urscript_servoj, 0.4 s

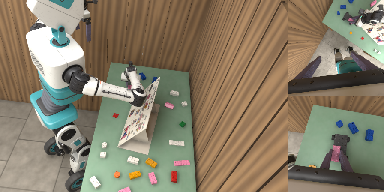R joints 68 35 -94 96 -117 53 18, 511 -71 797, 28 31 -91, 75 -66 0, 30. L joints 111 35 -60 118 -51 115 -82, 270 138 1196, 0 0 -100, 0 -100 0, 128. Torso joints 384. Base. Camera -354 -1126 2182, 47 49 -74, 79 -60 11
servoj([1.1946, 0.6128, -1.6345, 1.6701, -2.0463, 0.9174, 0.3134]) # right
rq_move(195) # right
servoj([1.9424, 0.6051, -1.0417, 2.0667, -0.8867, 2.0117, -1.4333]) # left
rq_move(0) # left
set_torso([0.384])
set_base([0.000, 0.000, 0.0000])

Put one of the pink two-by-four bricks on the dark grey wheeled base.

servoj([1.1983, 0.6013, -1.6623, 1.6479, -2.0371, 0.9088, 0.3119]) # right
rq_move(255) # right
servoj([1.9411, 0.6033, -1.0433, 2.0598, -0.8898, 2.0145, -1.4379]) # left
set_torso([0.383])
set_base([0.000, 0.000, 0.0001])
